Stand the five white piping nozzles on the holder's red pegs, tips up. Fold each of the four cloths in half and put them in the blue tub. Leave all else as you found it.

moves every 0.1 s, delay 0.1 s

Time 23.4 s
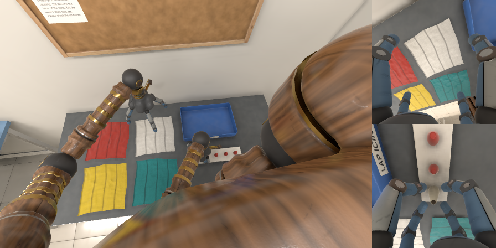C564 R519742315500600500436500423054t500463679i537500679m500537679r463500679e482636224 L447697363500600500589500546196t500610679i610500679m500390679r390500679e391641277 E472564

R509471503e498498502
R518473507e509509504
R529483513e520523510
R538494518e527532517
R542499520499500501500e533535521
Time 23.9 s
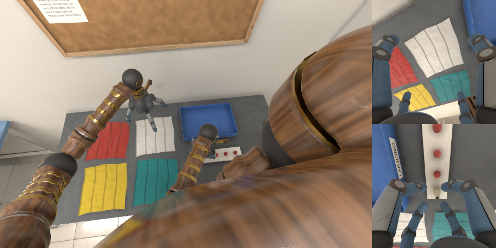C564 R528730320500600501436501423054t500463679i537500679m500537679r463500679e485638225 L447697363500600500589500546196t500610679i610500679m500390679r390500679e392641277 E472564

R542500520e538535521
R542500520e541533520
R542500519e538529521
R542499519e537526522
R541500519e542525521
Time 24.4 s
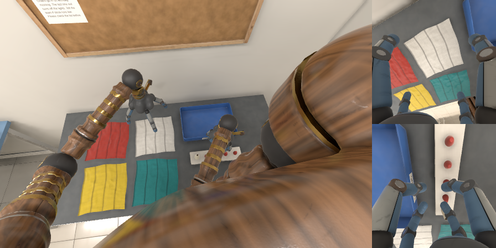C564 R550730330500600500436500423054t500463679i537500679m500537679r463500679e504655235 L447697363500600500589500546196t500610679i610500679m500390679r390500679e391641277 E472564

R541500519e543522521
R542499520e542519522
R541499520e538516524
R541499519
R541499519
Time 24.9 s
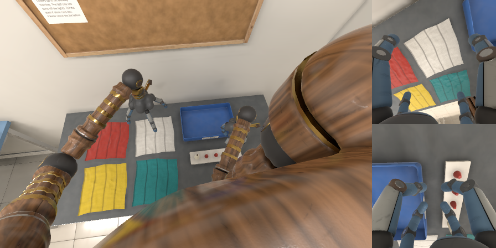C564 R572730341499600500436499423054t500463679i537500679m500537679r463500679e526666246 L447697363500600500589500546196t500610679i610500679m500390679r390500679e391641276 E472564

R540499519
R541499519
R540499518
R532499514
R524499510
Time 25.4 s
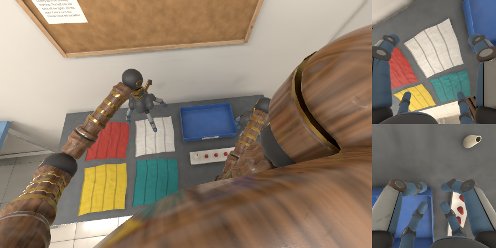C564 R594730352499600499436499423054t500463679i537500679m500537679r463500679e539671262 L447697363500600500589500546196t500610679i610500679m500390679r390500679e391641276 E472564

R519499508e517501511
R518499507e520501509
R513499506e515501507
R509499504e509500506
R506498502e506500504
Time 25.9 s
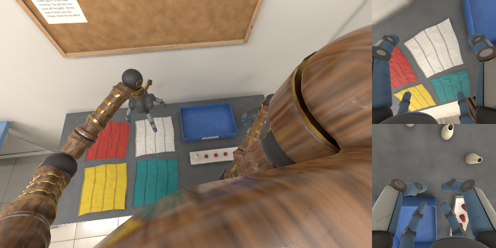C564 R603730356499600500436499423054t500463679i537500679m500537679r463500679e548672269 L447697363500600500589500546196t500610679i610500679m500390679r390500679e391641276 E472564

R506498501e507500504
R506499502e507500504
R506499502e507500505
R506499502e506500504
R506499502e506500504
